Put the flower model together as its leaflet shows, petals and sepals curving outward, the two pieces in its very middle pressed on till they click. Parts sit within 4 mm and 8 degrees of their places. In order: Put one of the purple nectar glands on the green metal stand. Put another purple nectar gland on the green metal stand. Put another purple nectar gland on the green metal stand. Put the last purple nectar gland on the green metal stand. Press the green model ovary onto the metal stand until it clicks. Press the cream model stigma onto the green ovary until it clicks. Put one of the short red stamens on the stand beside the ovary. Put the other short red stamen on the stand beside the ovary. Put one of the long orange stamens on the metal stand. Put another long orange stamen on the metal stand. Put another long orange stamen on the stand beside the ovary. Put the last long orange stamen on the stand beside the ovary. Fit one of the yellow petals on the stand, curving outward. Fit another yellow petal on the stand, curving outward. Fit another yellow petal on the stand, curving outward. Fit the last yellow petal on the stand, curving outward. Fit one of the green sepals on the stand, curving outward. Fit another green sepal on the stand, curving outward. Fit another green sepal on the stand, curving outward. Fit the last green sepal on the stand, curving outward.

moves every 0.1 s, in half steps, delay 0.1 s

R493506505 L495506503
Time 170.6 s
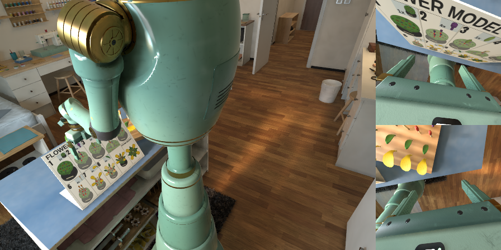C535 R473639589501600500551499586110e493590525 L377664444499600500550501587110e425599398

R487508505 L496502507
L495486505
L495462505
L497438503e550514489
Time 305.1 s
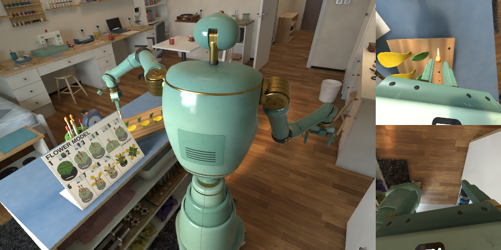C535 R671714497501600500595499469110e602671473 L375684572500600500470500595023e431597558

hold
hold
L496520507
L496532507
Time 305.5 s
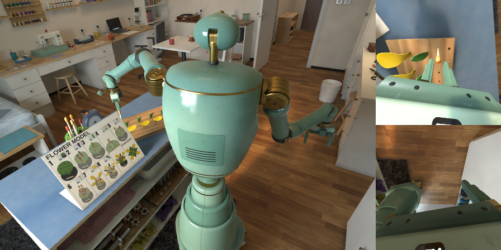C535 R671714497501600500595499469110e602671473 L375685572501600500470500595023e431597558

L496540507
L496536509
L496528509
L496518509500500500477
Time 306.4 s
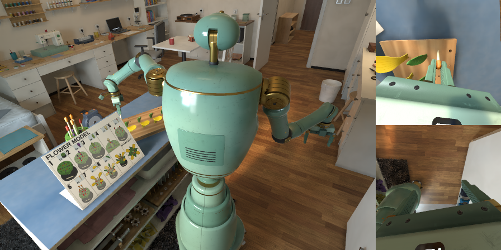C535 R671714497501600500595499469110e602671473 L375692572500600500470500595013e430602558

L496474507e527436506
L493448503
L488428497
L475424474
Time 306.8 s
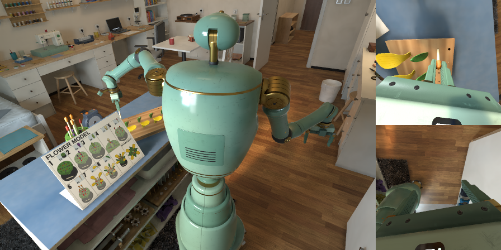C535 R671714497501600500595499469110e602671473 L375683571500600500470500595013e431596558

L458432451
L442446429
L433458415
L431466408e470446470
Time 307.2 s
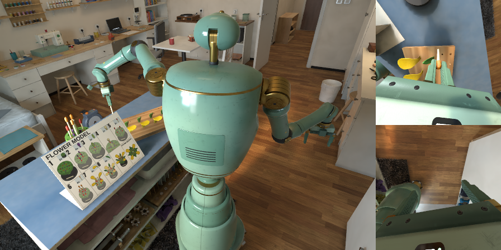C535 R671714497501600500595499469110e602671472 L366668559500600500470500595013e428586555

L429468408498502500500e467448466
L429466406
L429466406
L429466406
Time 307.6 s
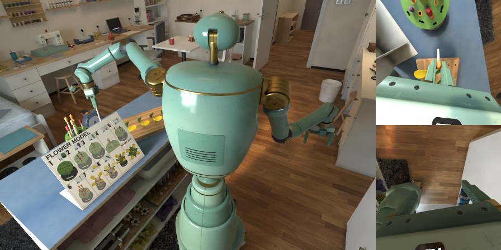C535 R671714497500600500595499469110e602672473 L353660538501600500471500596013e416581547

L429470408
L432484412
L438502422
L458524451
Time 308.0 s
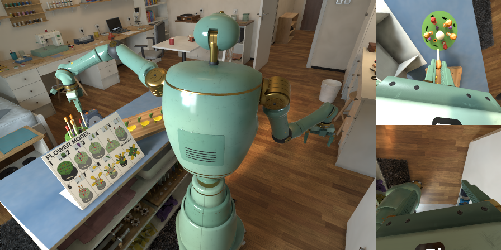C535 R671714497500600500595499469110e602672473 L340654518501600500471500596013e404580537

L480538481
L491534502
L495522505
L495512505
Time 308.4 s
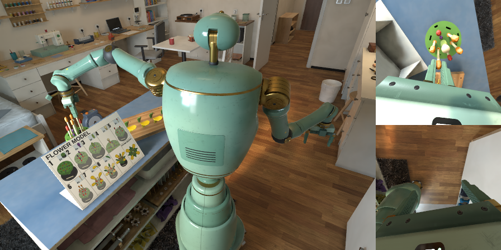C535 R671714497500600500595499469110e602672473 L336659513501600500471500596013e399584533

hold
hold
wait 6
L493508505
L493512505500500498500
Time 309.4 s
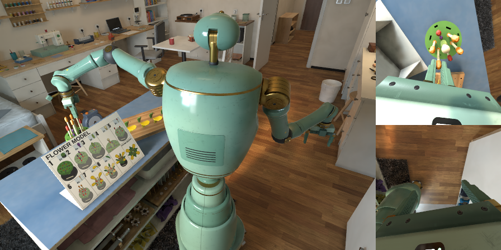C535 R671714497501600500595499469110e602672473 L336660513500600500471500596013e399585533

L493516505
L495518503
L495518503
L495518505
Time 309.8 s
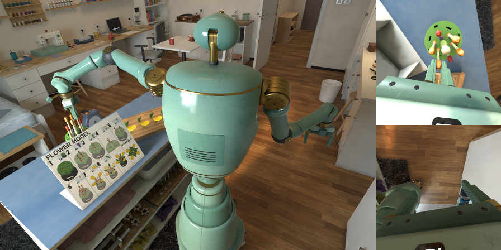C535 R671714497501600500595499469110e602672473 L336662513501600500471500596013e398586532

L495518505
L495516505
L495516505
L495518505
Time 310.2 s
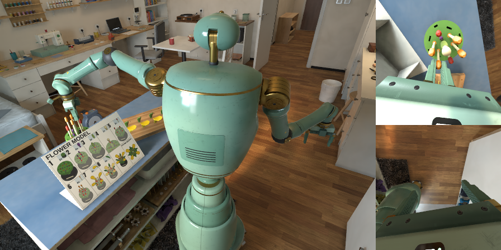C535 R671714497501600500595499469110e602672473 L336665513501600500471500596013e398587532

L495516505
L493512505
hold
hold
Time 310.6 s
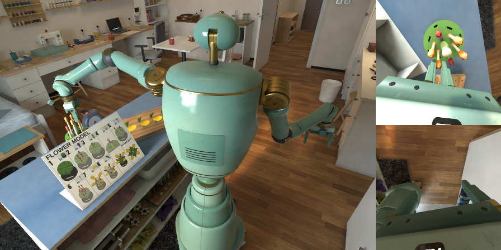C535 R671714497501600500595499469110e602672473 L336666513501600500471500596013e397588532

L495506505500500500510
hold
hold
hold
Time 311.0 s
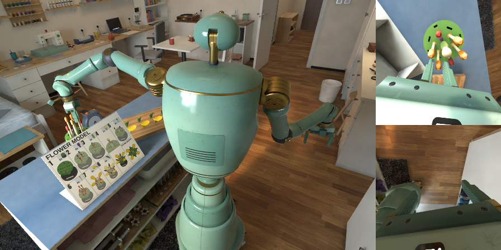C535 R671714497501600500595499469110e602672473 L336666513501600501470500596023e397588532

hold
L495494505
L497478505e518460510
L510466509497488497500e532448520
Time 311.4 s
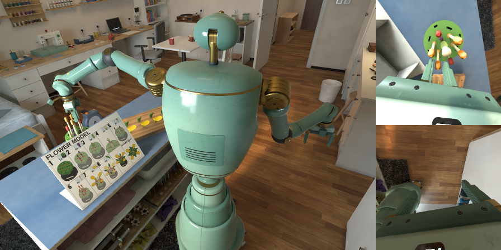C535 R671714497501600500595499469110e602672473 L336665513501600501470500596023e397587532

L529462515495472497500
L556482523491452496500
L577512530487438495540
L588534535484428496540
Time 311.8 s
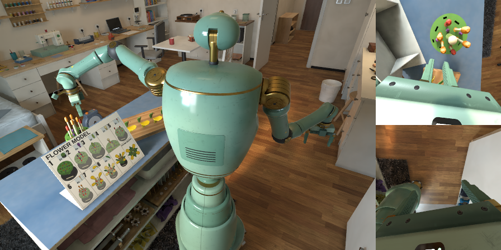C535 R671714497501600500595499469110e602671472 L345659516503600497448504585027e404581537

L591540533484426496524
L591540533484426498500
L591540533482426500500
L591538533481426502500
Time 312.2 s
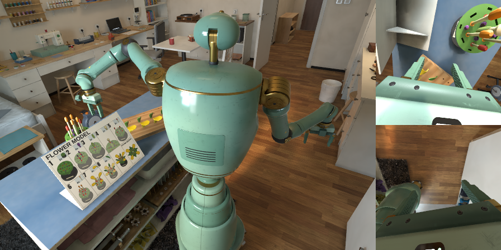C535 R671714497501600500595499469110e602671472 L365666522507599489412511546067e418582549

L591538533481426502500
L591538533481426504500
L589538533480428506500e586490526
L589544533480430508500e587492522
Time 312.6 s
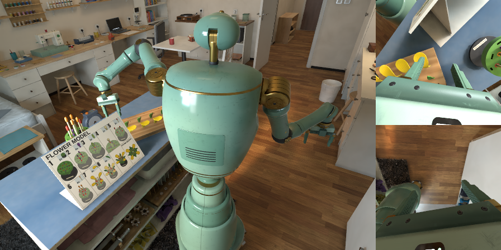C535 R671714497501600499595499469110e602671472 L384673528512597481401511493067e433585557

L588550535478430507500
L567566528482446506500
L543582520488464506500
L520580511495482503500
